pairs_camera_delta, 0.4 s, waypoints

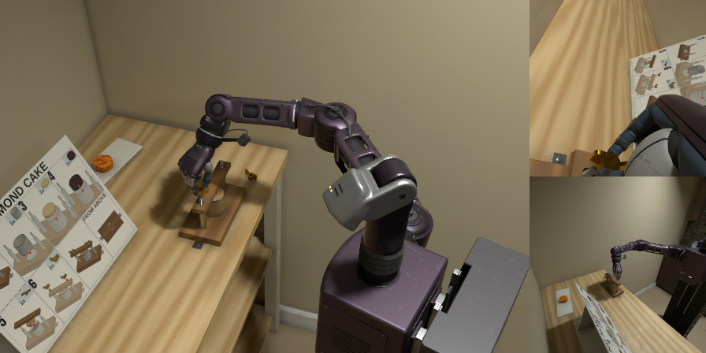R -153 30 1502, 1 74 67, -68 49 -54, 6, tips 14 25 104, 13 51 106, 5 38 53, -9 35 47, -18 35 43. Base. Camera 2042, -1 -74 -67

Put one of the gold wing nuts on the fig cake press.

position x=-1 y=+16 z=+14 rotation rx=+0.0 ry=-0.2 rz=-0.1 grip=-6 thumb thumb_x=+0 thumb_y=+12 thumb_z=-3 index index_x=+2 index_y=-13 index_z=-5 middle middle_x=+0 middle_y=+0 middle_z=+0 ring ring_x=+0 ring_y=+0 ring_z=+0 little little_x=+0 little_y=+0 little_z=+0 | base forward=+0 left=+0 turn_left=+0.0
